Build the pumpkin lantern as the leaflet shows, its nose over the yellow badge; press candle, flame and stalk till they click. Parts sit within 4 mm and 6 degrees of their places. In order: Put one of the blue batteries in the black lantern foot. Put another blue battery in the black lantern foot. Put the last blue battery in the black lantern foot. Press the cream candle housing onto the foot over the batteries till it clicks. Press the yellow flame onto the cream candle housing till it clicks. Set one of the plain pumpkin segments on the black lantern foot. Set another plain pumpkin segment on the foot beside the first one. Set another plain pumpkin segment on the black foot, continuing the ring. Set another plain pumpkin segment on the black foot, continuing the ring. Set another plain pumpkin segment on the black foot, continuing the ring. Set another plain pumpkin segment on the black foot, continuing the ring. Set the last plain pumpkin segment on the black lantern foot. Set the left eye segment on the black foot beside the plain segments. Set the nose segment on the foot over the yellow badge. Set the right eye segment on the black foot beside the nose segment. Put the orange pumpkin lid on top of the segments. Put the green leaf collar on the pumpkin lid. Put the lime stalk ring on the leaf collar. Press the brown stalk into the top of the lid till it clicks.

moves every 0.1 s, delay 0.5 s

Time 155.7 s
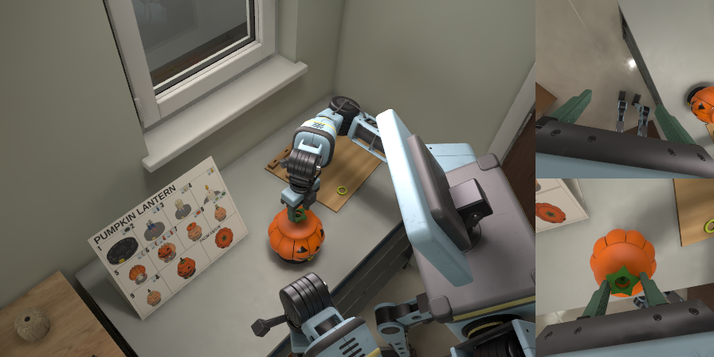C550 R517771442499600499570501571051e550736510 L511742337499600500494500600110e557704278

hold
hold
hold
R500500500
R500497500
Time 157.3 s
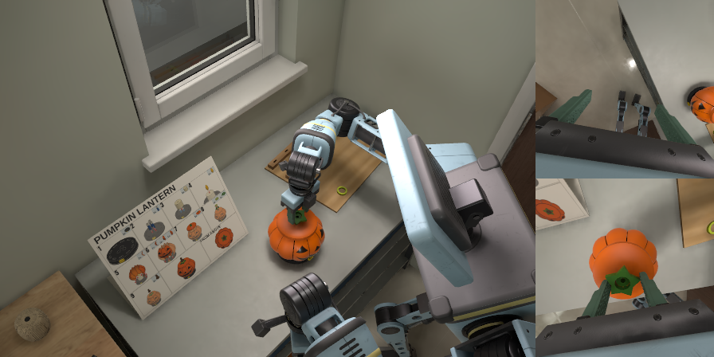C550 R517773442499600499569502573051e550737510 L511741337499600500494500600110e557704278

R500505500
R500506500
hold
hold
R500501500
R500498500
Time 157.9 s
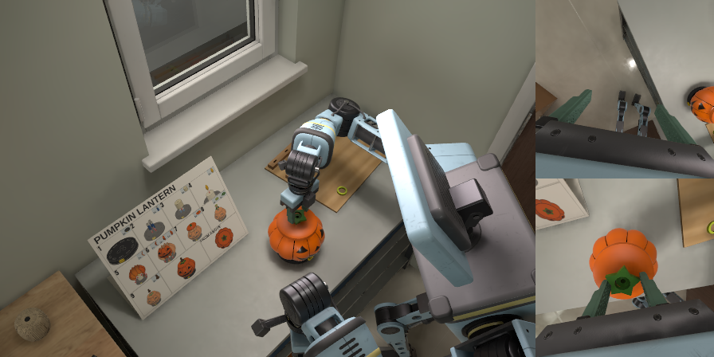C550 R516773442500600498569502573051e550738511 L511741337499600500494500600110e557704278

R501498499
R502500499
R501503499
R500505500
R500505500
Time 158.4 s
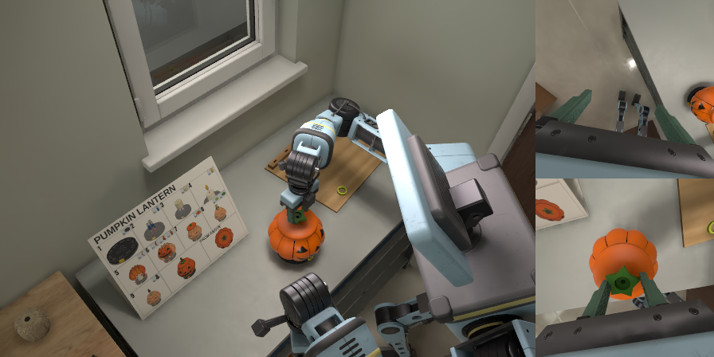C550 R516773442500600498569502573051e550738510 L511742337499600500494500600110e557704278

hold
hold
R500501500
R500498500
R499498500
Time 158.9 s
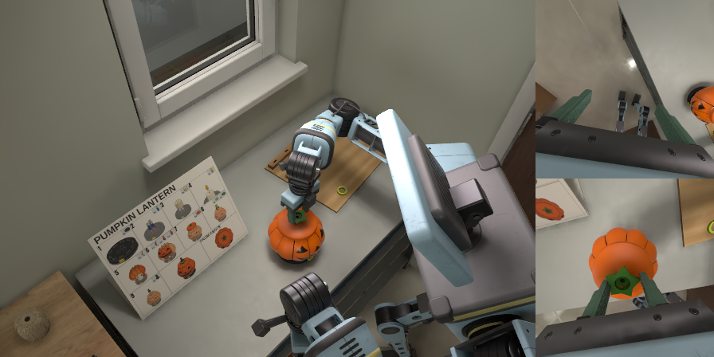C550 R517773442500600498569502573051e550738510 L511741337499600500494500600110e557704278

R499500500
R499503500
R500505500
R500505500
hold
